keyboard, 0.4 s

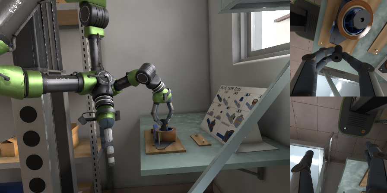R -134 232 587, 0 100 0, -30 0 96, 126, tips 0 -75 146, 12 74 147, -12 74 147. L 73 201 840, 0 100 0, 95 0 30, 16, tips 0 15 145, 12 -18 146, -12 -18 146. Base. Camera 338, -1 10 100, 100 6 0

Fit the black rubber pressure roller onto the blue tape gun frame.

L> a11 f1 s2 x15
